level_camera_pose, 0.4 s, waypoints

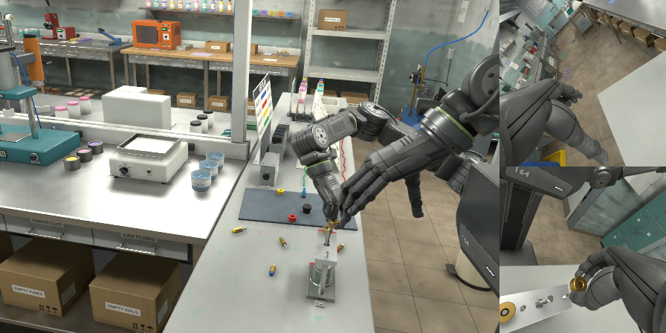R 227 502 818, 1 100 0, 58 0 -82, 20, tips 13 23 104, 20 55 105, 5 56 105, -9 34 52, -18 33 46. L 190 264 466, 0 100 0, 100 0 -3, 81, tips 13 10 103, 18 -89 104, 3 -90 105, -11 -90 102, -24 -88 86. Base. Camera 719, 2 41 91, 100 -5 0
R557626455501600500558500418020t500500500i500500500m500500500r500500500l500500500 L548566366500600500600500497081t500500500i500500500m500500500r500500500l500500500 B500500500

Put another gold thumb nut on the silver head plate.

R554638449500600500562500422005t500503499i500498500m500498499r501499501
